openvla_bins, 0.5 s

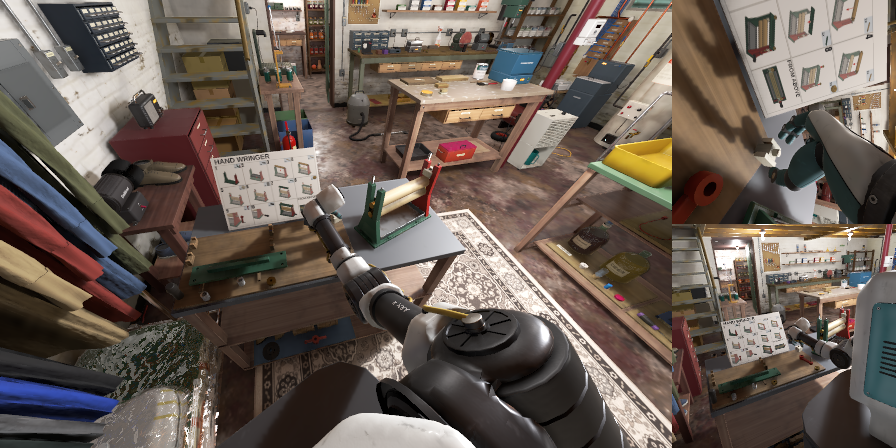R -3 -48 901, 41 42 81, -54 -61 58, 46, tips 15 16 124, 24 77 125, 6 78 125, -10 40 66, -21 39 59. Base. Head -35 43. Camera 674, 1 -70 -71

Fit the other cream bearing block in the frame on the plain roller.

128 139 138 128 128 128 123 128 128 128 128 128 128 128 128 128 128 128 128 128 128 128 128 128 128 128 128
